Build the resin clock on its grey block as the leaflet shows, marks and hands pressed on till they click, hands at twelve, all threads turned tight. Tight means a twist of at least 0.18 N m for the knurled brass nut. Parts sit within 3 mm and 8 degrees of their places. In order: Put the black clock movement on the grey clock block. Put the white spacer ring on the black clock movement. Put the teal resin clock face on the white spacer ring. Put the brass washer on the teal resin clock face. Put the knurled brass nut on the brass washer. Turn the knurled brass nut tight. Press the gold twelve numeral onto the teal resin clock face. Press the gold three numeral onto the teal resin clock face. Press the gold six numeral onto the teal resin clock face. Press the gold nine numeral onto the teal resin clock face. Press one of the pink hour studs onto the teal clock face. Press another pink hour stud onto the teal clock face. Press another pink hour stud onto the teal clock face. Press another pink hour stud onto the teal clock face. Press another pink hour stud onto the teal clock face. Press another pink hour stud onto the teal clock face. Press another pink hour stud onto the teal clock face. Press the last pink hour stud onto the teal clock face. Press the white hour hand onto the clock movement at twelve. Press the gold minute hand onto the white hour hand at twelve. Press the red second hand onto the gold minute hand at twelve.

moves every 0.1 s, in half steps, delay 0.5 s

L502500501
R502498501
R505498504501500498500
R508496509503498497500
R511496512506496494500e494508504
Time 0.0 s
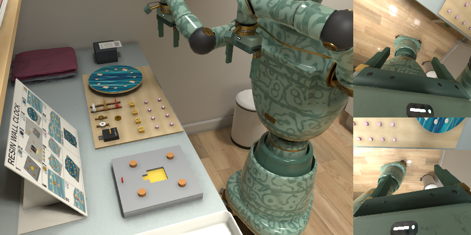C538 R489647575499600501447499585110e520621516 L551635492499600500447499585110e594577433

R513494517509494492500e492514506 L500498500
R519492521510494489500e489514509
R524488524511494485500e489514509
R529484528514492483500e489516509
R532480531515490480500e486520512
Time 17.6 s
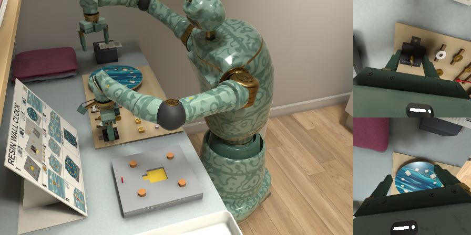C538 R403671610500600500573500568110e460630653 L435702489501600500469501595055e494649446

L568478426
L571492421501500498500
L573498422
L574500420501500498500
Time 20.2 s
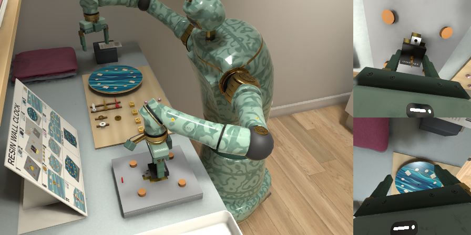C538 R403671610500600500573500568110e460630653 L482694434500600500469500595055e552651416

L500506500
L500506500
L502506501
L502508501
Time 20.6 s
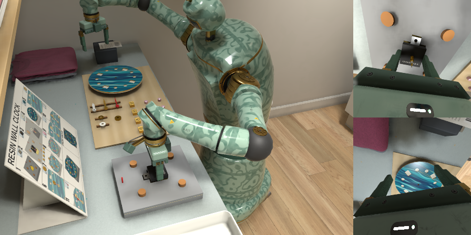C538 R403671610500600500573500568110e460630653 L481696433500600500469500595055e551651416

hold
hold
L500502500500500500513
hold
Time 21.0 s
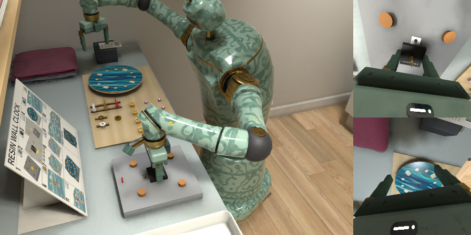C538 R403671610500600500573500568110e460630653 L481698433500600500469500595055e551652416

L502502501
L503484499
L502456501500500500474
L491434511
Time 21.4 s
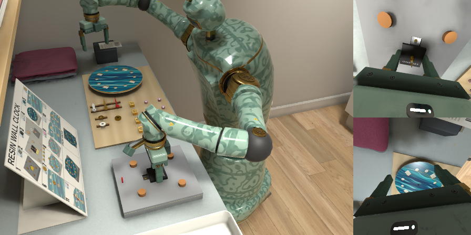C538 R403671610500600500573500568110e460630653 L481699434500600500469500595055e551652415

L478422527
L461438547
L446468566
L438490575
